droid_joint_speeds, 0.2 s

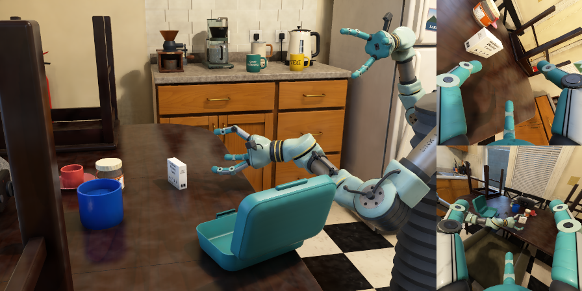R joints 36 27 3 132 -111 89 -106, 418 -94 360, 28 96 -7, 90 -29 -34, 142, tips 0 -82 147, 71 41 147, -71 41 147. L joints 26 28 -35 97 -15 -62 -95, 676 288 85, 96 24 -14, 13 4 99, 105, tips 0 61 147, 52 -30 147, -52 -30 147. Torso joints 304. Camera 55 1215 464, 54 -79 -30, -83 -56 0

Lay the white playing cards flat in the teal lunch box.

[0.00, 0.00, 0.00, 0.00, 0.00, 0.00, 0.00, 0.00, 0.000, 0.000, 0.000, 0.000, 0.000, 0.000, 0.000, 0.000, 0.000, 0.32, -0.47, 0.11, -0.73, -0.12, -0.30, 0.13, 0.26, 0.000, 0.000, 0.000, 0.000, 0.000, 0.000, 0.000, 0.000, 0.000, 0.000]
